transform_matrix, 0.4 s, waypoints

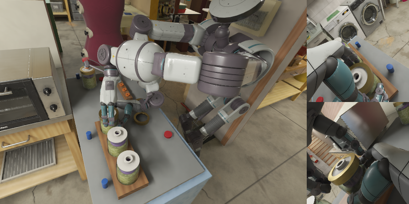R 776 226 83, 70 62 -34, 67 -75 0, 79, tips 21 8 153, 34 108 155, 9 108 154. L 781 233 144, 1 -1 -100, -6 -100 1, 96, tips 21 1 153, 34 -116 155, 9 -116 155. Camera 783 772 673, -27 -71 -64, -96 27 11
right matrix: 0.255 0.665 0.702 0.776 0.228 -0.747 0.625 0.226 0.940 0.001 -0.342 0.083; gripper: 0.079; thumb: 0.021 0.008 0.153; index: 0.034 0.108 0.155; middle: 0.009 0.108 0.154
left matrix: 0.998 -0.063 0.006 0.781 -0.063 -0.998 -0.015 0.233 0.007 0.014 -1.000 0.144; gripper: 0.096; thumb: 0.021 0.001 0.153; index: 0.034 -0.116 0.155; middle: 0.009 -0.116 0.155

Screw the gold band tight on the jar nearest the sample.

right matrix: 0.254 0.666 0.702 0.776 0.229 -0.746 0.625 0.226 0.940 0.002 -0.342 0.083; gripper: 0.064; thumb: 0.023 0.036 0.150; index: 0.033 0.093 0.154; middle: 0.009 0.095 0.152
left matrix: 0.981 0.193 -0.008 0.781 0.193 -0.981 -0.001 0.233 -0.008 0.000 -1.000 0.147; gripper: 0.082; thumb: 0.022 -0.009 0.153; index: 0.034 -0.109 0.155; middle: 0.009 -0.109 0.155
